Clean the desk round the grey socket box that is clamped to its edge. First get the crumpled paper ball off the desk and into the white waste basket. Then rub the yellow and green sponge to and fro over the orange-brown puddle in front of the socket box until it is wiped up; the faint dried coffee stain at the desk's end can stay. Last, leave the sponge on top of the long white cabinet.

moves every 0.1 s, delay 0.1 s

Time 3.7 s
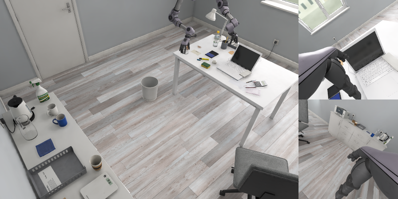C544 R608839804513598488439498421096t515488623i526605624m505606625r484606622l460602603e573784899 L739825820499599486419491442096t515512623i526395624m505394625r484394622l460398603e707743888

hold
B500504505
B500513516
B499526532
B499539548
B498550560
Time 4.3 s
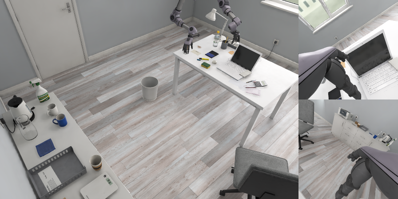C544 R621839807514598488444498417096t515488623i526605624m505606625r484606622l460602603e579784900 L751825831500599486423491437096t515512623i526395624m505394625r484394622l460398603e713743894

B497557569
B496559572
B496558572
B497554567
B498547558
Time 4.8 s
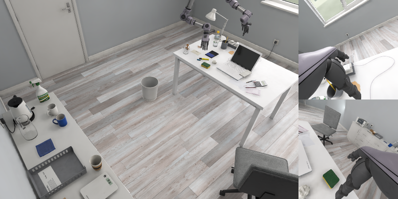C544 R674839828516598492466498406096t515488623i526605624m505606625r484606622l460602603e609784907 L794825883504599486441491420096t515512623i526395624m505394625r484394622l460398603e740743934

B498537546
B499524531
B499510513
hold
hold
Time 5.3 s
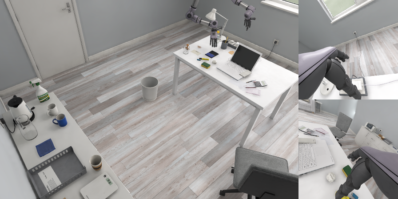C544 R697839843517598494478498402096t515488623i526605624m505606625r484606622l460602603e625784914 L809825912505599487451491413096t515512623i526395624m505394625r484394622l460398603e752743960

hold
hold
hold
hold
R500502500 L500502500
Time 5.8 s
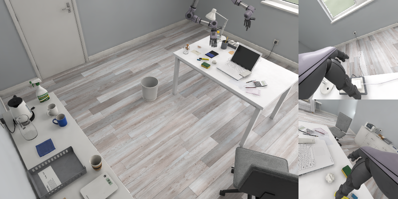C544 R696839842517598494478498403096t515488623i526605624m505606625r484606622l460602603e625784914 L809825911505599487451491414096t515512623i526395624m505394625r484394622l460398603e751743960

R500508500e500508500 L500508500e500508500
R500517500e500517500 L500517500e500517500
R500524500e500523500 L500524500e501522500
R500524500e500523500 L501524499e501522500
R500521500e500523500 L501521499e499524500
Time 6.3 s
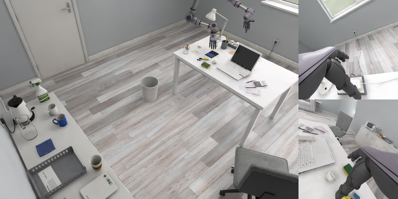C544 R696847842517598494478498403096t515488623i526605624m505606625r484606622l460602603e625790914 L809832911505599487450491414096t515512623i526395624m505394625r484394622l460398603e752748960

R500515500e499517500 L500515500e499519500
Le499508500
hold
hold
hold
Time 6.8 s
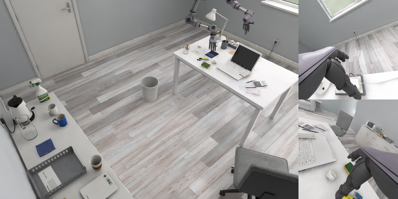C544 R696852842517598494478498402096t515488623i526605624m505606625r484606622l460602603e625797914 L809837911505599487451491414096t515512623i526395624m505394625r484394622l460398603e751756960

hold
R500505498499501499500t500502501i500498501m500498500r500498500l500498501 L500501500
R500512495498502498500t500505501i500495501m500495500r500495500l501497502
R499521491496503496500t500504501m500495500
R499528488495503494500t500504501i499495500m500495500r500495500l501498501
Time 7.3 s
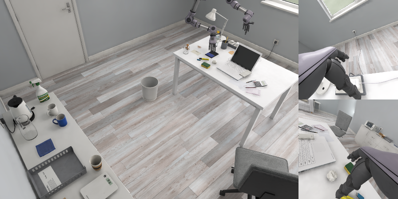C544 R697855841519598492476497403096t515491624i526601625m505603625r484603622l461600604e625797914 L809838911505599487450491414096t515512623i526395624m505394625r484394622l460398603e751755960

R498532488495503493500t500505500i500495500m500495500r500495500l501496502
R498532489496503493500t500504501i500499500m500499500
R498525492497502494500t500515501i500494501m500497500
R499517495498501496500t500501500i500499500r500499500
R499509498t500506500i500496500
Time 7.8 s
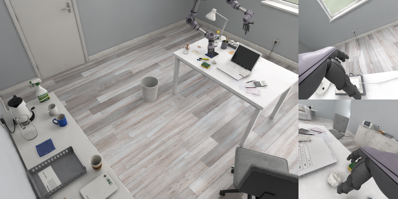C544 R696869835529594484471493405079t515502626i525595626m505598625r485597622l462595607e627798912 L809838911505599487450491414096t515512623i526395624m505394625r484394622l460398603e751755960

Rt500494499i500502499
hold
hold
R502506500i500501500
R505513499
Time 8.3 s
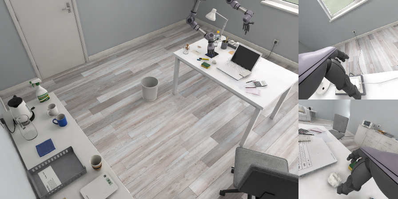C544 R696871835530594483471492405083t515498625i525596625m505597625r485597622l462595607e628798912 L809838911505599487450491414096t515512623i526395624m505394625r484394622l460398603e751755960

R509521497500501499500
R511528496
R511531495
R510530496
R509526496
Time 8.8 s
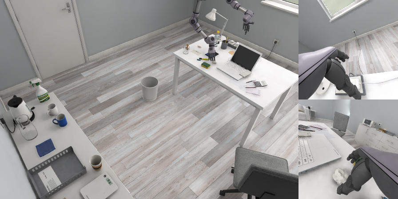C544 R701884833530594483470493405084t515498625i525596625m505597625r485597622l462595607e638800910 L809838911505599487450491414096t515512623i526395624m505394625r484394622l460398603e751755960

R507522496
R506518496
R504515497
R503508499
R501503500
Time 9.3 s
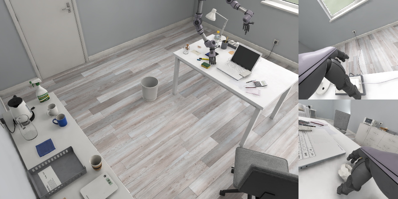C544 R704894831530594483470493405084t515498625i525596625m505597625r485597622l462595607e649801905 L809838911505599487450491414096t515512623i526395624m505394625r484394622l460398603e751755960

hold
Rt500501500i500497500m500498500r500498500l500499501
Rt500504500i499494500m500495500r500495500l501496502
Rt500508500i499491500m500492500r501492500l501493503
Rt500510500i499490500m500490500r501490500l502492502
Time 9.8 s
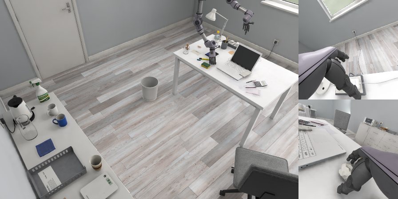C544 R704894831530594483470493405077t515500625i525592625m505593625r485593622l462593608e650801904 L809838911505599487450491414096t515512623i526395624m505394625r484394622l460398603e751755960

Rt500511500i499490500m500489500r501489500l502491501
Rt500510500i499489500m500489500r501489500l502492500
Rt500510500i499489500m500489500r501489500l502492499
Rt500510500i499489500m500489500r501489500l502492499
Rt499500500i500499500m500498500r500495500l502491500
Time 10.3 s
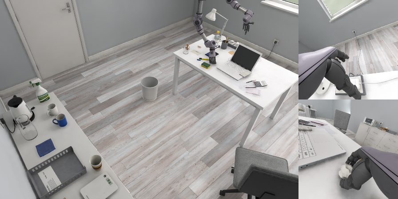C544 R704894831530594483470493405047t515514625i523576625m505577625r487577622l465578610e650801904 L809838911505599487450491414096t515512623i526395624m505394625r484394622l460398603e751755960

Rt500503499i500500499m500501499r500497500l501496500
Rt501508499i500498499m500501499
Rt501511498i500496499m500498499
R500498500t501509499i500495500
R500492500t501510499i499492500m500494500r500497500l500498500
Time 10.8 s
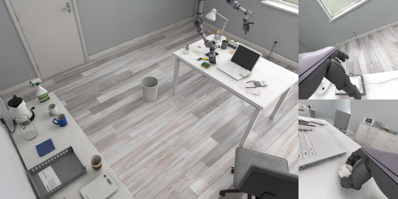C544 R704894831530594483470493405045t515517624i523576625m505578625r487572622l467572609e650801904 L809838911505599487450491414096t515512623i526395624m505394625r484394622l460398603e751755960

R500483500i499491499m500493499l501497500
R500471499t500510499r500497500
R500461500t501511499
R502455504500499500500
R505454510
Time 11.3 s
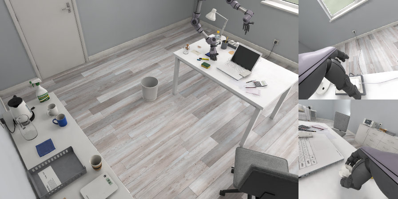C544 R704881831530594483470493405042t515517624i523573625m505575625r487569622l467570609e642800908 L809838911505599487450491414096t515512623i526395624m505394625r484394622l460398603e751755960

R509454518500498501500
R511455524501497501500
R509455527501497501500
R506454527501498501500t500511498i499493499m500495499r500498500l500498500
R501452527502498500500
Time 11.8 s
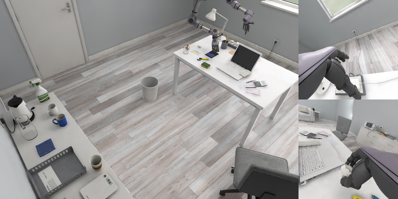C544 R708857842530594486474494404040t515518624i523573625m505574625r487569622l467569609e634800917 L809838911505599487451491414096t515512623i526395624m505394625r484394622l460398603e751755960

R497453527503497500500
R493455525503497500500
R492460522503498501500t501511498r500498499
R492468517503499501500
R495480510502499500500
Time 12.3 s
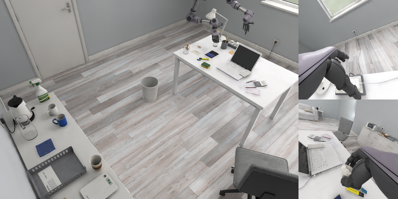C544 R706834855529595492478498402038t515519624i523572625m505573625r487567622l468568609e630798930 L809838911505599487451491414096t515512623i526395624m505394625r484394622l460398603e751755960

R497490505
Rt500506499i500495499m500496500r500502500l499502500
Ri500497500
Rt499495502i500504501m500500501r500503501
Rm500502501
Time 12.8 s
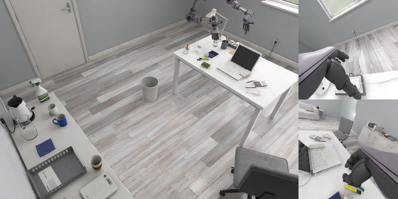C544 R704830857530595493479500402019t516531622i522564624m505567624r487568621l467569609e629797933 L809838911505599487451491414096t515512623i526395624m505394625r484394622l460398603e751755960

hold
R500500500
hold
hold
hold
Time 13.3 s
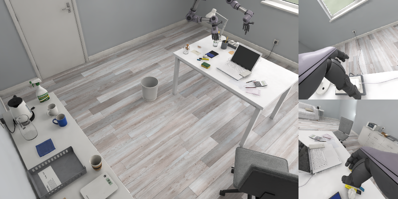C544 R704830857530595493479500402029t515525624i522569625m505569625r487569622l467570609e630797933 L809838911505599487450491414096t515512623i526395624m505394625r484394622l460398603e751755960

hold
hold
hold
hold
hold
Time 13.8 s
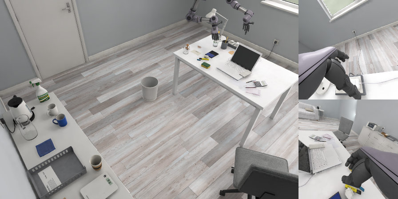C544 R704830857530595493479500402029t515525624i522569625m505569625r487569622l467570609e629797933 L809838911505599487450491414096t515512623i526395624m505394625r484394622l460398603e751755960

hold
R499505500501503500500t500498500i500501500m500501500r500501500l500502500
R498511500502506501500t500495500i500504500m500505500r500505500l499505500
R497519500503510502500t500492500i501508500m500508500r499508500l498508500
R496526501504514502500t500490500i501510500m500510500r499510500l498509500
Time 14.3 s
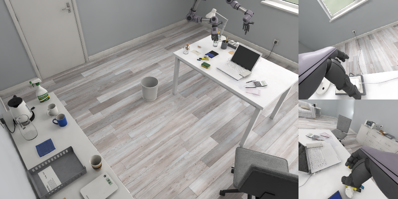C544 R704833857528596493473501404035t515522624i523572625m505572625r487572622l466573609e630797933 L809838911505599487450491414096t515512623i526395624m505394625r484394622l460398603e751755960

R495530502504517502500t500489500i501511500m500511500r499511500l498508500
R494531502504518503500t500488500i501511500m500511500r499511500l498510500
R493530502503518503500t500488500i501511500m500511500r499511500
R492530503502518503500t500489500i501510500m500510500r499510500l499506499
R491528504501518504500l499506498
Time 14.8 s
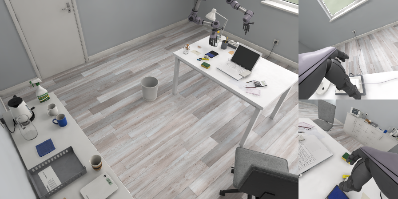C544 R700849858522597492445505417069t515505624i524589625m505589625r485589622l463588609e637799932 L809838911505599487450491414096t515512623i526395624m505394625r484394622l460398603e751755960

R491526505500518505500
R491525505499518505500
R491523506498518505500
R490522507497518505500
R489520507496518506500
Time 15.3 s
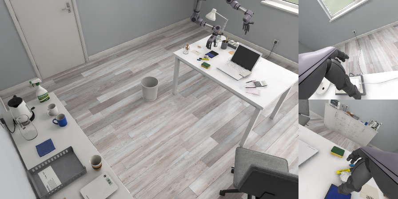C544 R695862861510598485421498439079t515500624i525594625m505594625r485594622l462593608e645801931 L809838911505599487450491414096t515512623i526395624m505394625r484394622l460398603e751755960

R489518508495517506500
R489517508494516506500
R491514509493514506500
R491511508493513507500
R493507506494510505500
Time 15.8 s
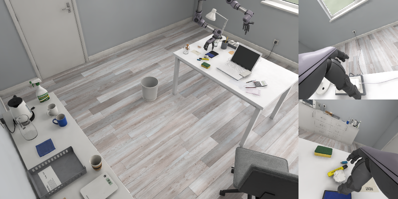C544 R689870864493596473408484465079t515500624i525594625m505594625r485594622l462593608e652801930 L809838911505599487450491414096t515512623i526395624m505394625r484394622l460398603e751755960

R495505504496507503500
R497502502498504502500
hold
R500500500
hold
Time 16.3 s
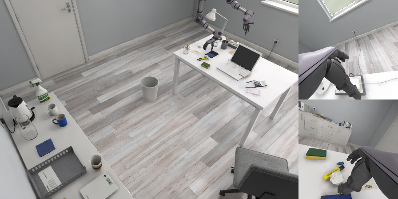C544 R687872866486594469406478475079t515500624i525594625m505594625r485594622l462593608e656801929 L809838911505599487450491414096t515512623i526395624m505394625r484394622l460398603e751755960

R500502500
R499508497
R497516494
R495525491
R494533489
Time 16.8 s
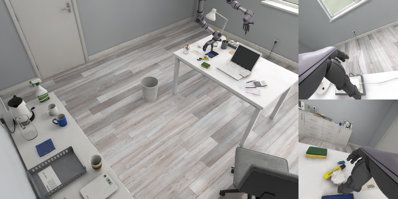C544 R686877864486594469406478475079t515500624i525594625m505594625r485594622l462593608e657802927 L809838911505599487450491414096t515512623i526395624m505394625r484394622l460398603e751755960

R494533489
R495529490
R497523493
R498518495500500499500
R498510497
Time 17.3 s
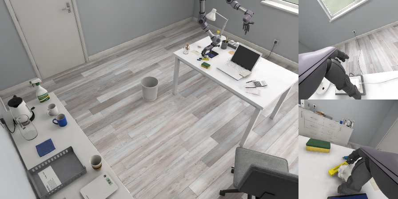C544 R684892859486594469406478475079t515500624i525594625m505594625r485594622l462593608e664801918 L809838911505599487450491414096t515512623i526395624m505394625r484394622l460398603e751755960

hold
R500500500
Rt500502500i500497500m500498500l500499501
Rt500506500i499494500m500495500r500496500l501496502
Rt500509500i499491500m500491500r501493499l502493502
